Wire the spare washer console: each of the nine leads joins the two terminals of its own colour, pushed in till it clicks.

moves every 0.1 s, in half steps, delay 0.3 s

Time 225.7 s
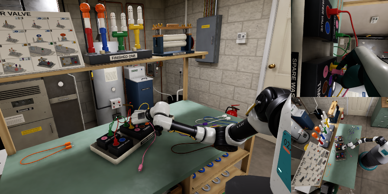C519 R484613463485567572401490489002t515536625i516561626m507544565r490542557l478541552e585609409

R502502499
R503504498
R503506498
R502508499t500507497i501491497
R502510499t501509497i502490497m500500499
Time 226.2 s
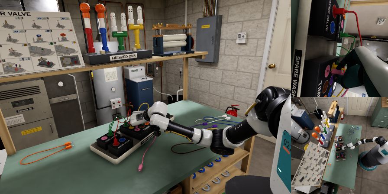C519 R483614463490566574401498488001t515536625i516561626m507544565r490542557l478541552e581610407

Rt501510497i502488496r500501499l501501499
Rt502512497i502487496m500500498
R502498499t501510497i501489496
Rt502509497i501491497
Rt501508498i501492498
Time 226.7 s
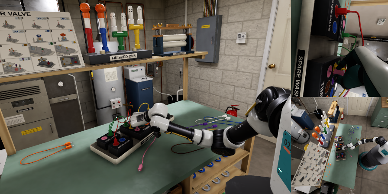C519 R484616463490566574401498488001t514536624i516560626m507545564r490542557l478541552e582611407

Rt501507498i501493498m499500501
Rt502511497i502488497r500499501l500499501
Rt503516495i503483494
R501498497t503518494i503481493r500500499
R501502497t503521492i504478491m500501499r500501499l500501499
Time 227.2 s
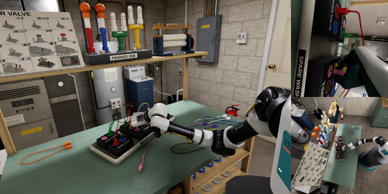C519 R484616463490566574401498488001t514536624i515560626m506544563r490543557l478542551e582611407

R501504497t503519493i504479492
R502508496t503521492i503478491
R503512498t504523490i502474488r500500499
R504514500t506526488i505471486
R504510502t507530486i506469484
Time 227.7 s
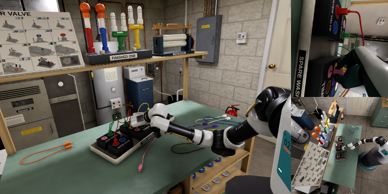C519 R483616462489566574401497488000t514537624i518560626m506545563r490543556l478542551e582611406

Rt507532484i507466482
R503506501
Rt508532484
hold
Rt506524489i505474488
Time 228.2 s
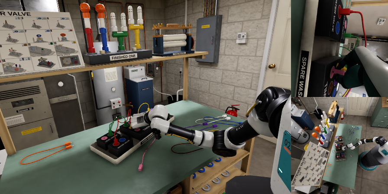C519 R484618462489566574401497488000t512538624i516560626m506545563r490543556l478542551e583611406

R502502499t502509497i502491497
R502500499t500499500i500501500
R501498497t500497500i500503500
R501496497t500495500i499504500
Rt502493500i499503499m500498504r500498504l501498504
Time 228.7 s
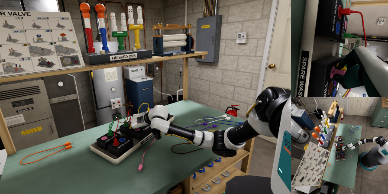C519 R484618462489566574401497488000t512538623i515561626m506545563r490543556l478542551e582611406

R499490498m500499504r500499504l500499503
R498476501t502497501i500499500m500499507r500498507l501498506
R498462504m500500504l500500503
R498462501t501500501m500500502r500500504l500500503
R499474498t501500500m500500502r500500502l500500502
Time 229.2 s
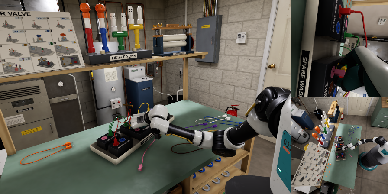C519 R484618463490566574401498489009t513531624i515566625m506544566r490541559l478540554e582611406

R502486499m500500502r500500502
Rm500500502
Rm500500502r500500501l501500501
Rm500500502r500500501
Rm500500502
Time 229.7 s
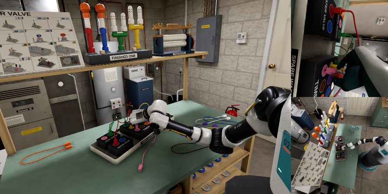C519 R483612463490566574401498488009t515530624i515565626m506543571r490540565l478540558e580609408

Rt500505500i500494500m500500502l500499501
hold
Ri501493500
Rt500504500i501493500
Rt500504500i500499499
Rt500504500i500500499
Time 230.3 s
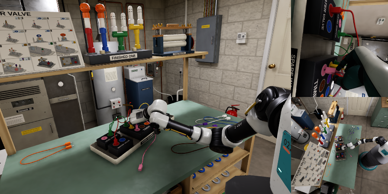C519 R483612463490566574401498488002t515534624i516559626m506543574r490540566l478539560e580609408

Rt501503499i501493498
Rt501506497i502488497m500500498r500500498l501501498
Rt501505498m500500497r500500497
R501498497t501507498i502490497m500500497l501500497
Rt501508498i502490497m500500497r500500497l500500498
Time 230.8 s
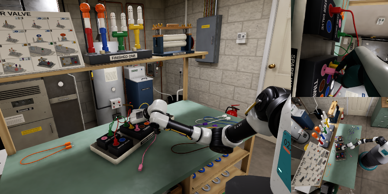C519 R483611463490566574401498488000t515537624i516555626m506543574r490540566l479539559e580609408

Rt501509497i502489496m500500497l500500498
Rt501511496i502487495m500500497r500501497l500501498
hold
R503504498t501513496i502485495m500501498r500501498l500501498
R504510500t502514495i503485494m500501498r500501498
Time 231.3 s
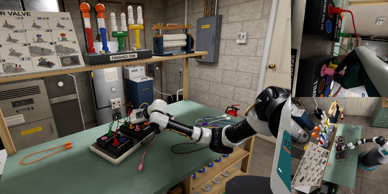C519 R483611463490566574401497488000t515537624i517554626m506543569r490540562l479540556e580609408

R506516501t502515495i503483493m500501498l500501498
R507522503t502517494i503482492m500500498r499501498
R507526503t502518494i504481492m500500498
R507528503t502519493i503479491r500501498l500500499
R507526503
R508526505
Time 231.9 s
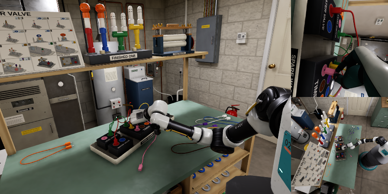C519 R483612463489565575401496488000t516537624i519554626m506544565r490542558l478541553e582610408

Rt503519493m500501499l500500499
hold
hold
R504516502
R503508501i504476490m500500499r499500499
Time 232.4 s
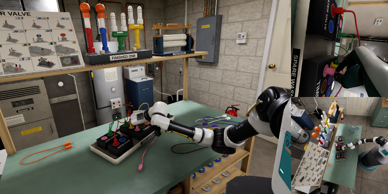C519 R483613463488565575401496488000t514539624i516555626m506545564r490543557l478541552e582610408

R502498499
R501492497
R501492497
hold
hold
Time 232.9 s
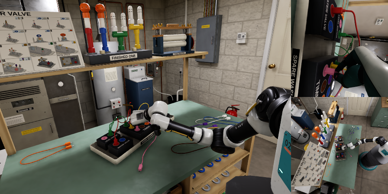C519 R483613463489566574401496488000t515539624i517554626m507545563r490543556l478541551e582609408

Rt501517493i502480491m500499501r500500501
Rt500505497i500493496m500499505r501498503l501498502
Rt499492500i498509499m500499508r501498505l501499504
Rt499488500i498514499m500501508r500498508l501499505
Rt499487501i498515500m500501504l500499504
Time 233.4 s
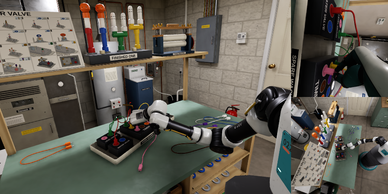C519 R483612463490566574401497488000t516538624i518554626m507544564r490542557l478541552e581609408

Rt500492500i499509500m500500502r500500504l500500502
Rt500498500i499503500m500500501r500500502l500500502
Rm500500501
Ri500499500m500500501l500500502
hold
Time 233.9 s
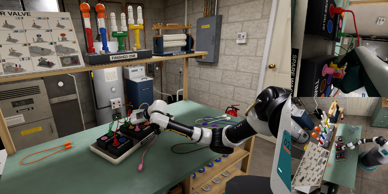C519 R483612463490566574401498489017t515525624i515569625m507545572r490540565l478540557e581609408

Rm500499501l501500501
hold
R502490492m500499501
R504482481
R506466465498500501500
R510450449496500500500
R509434437486502500500
R510424434471504500500
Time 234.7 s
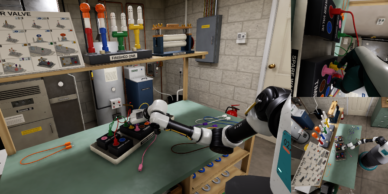C519 R483610461490566574401498488015t515525624i515568625m507544574r490540566l479540559e581610408

R509422440453506502500
R512428445438508500500
R513440446426510500500
R513458446422510501500
R511482447421510503500
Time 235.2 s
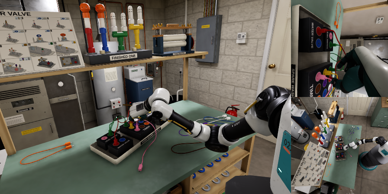C519 R485597448491578562401495491015t515525624i515568625m507543574r490540566l479540559e576606410

R511506447423510502500
R511528447422510501500
R511550447420510502500
R511574447421510503500
R510594449423512502500
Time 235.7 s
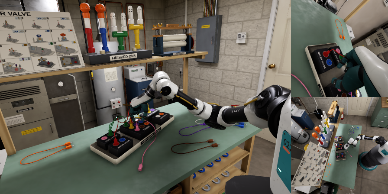C519 R488591433493600505400493503015t515525624i515568625m507543574r490540566l479540559e583587426

R509606451428512503500
R506610458442510502500
R504598466461506502500
R502576473479502501500
R501546483493502500500
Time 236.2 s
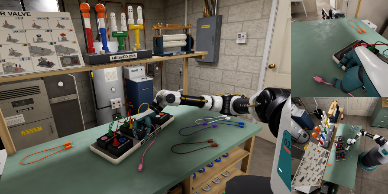C519 R491611417489580441401498516015t515525624i515568625m507543574r490540566l479540559e601581429

R499520491
hold
hold
hold
hold
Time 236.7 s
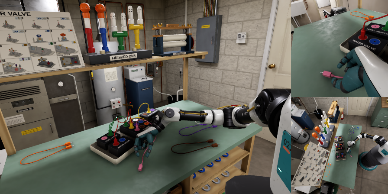C519 R491625412488571430402501518015t515525624i515568625m507543574r490540566l479540559e600591424

hold
R497504481501500502500
R493514467501502502500
R491524456500504500500
R490526459500504500500
R493524467
R496520479
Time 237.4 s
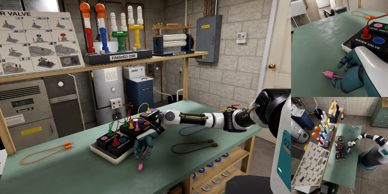C519 R490627409487571431402500519015t515525624i515568625m507543574r490540566l479540559e600594422

R498510489
R500504496
hold
hold
hold
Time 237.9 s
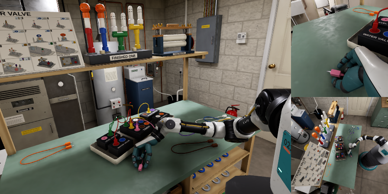C519 R489633403486571431402500520015t515525624i515568625m507543574r490540566l479540559e599603416

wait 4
Rt500504500i500496500
hold
R501498497t500504500i500496500
Rt499504500i500496500
Rt499504500i500496500
Rt499504500i500496500
R499498498t499504500i500495500
Rt499505500i500495500
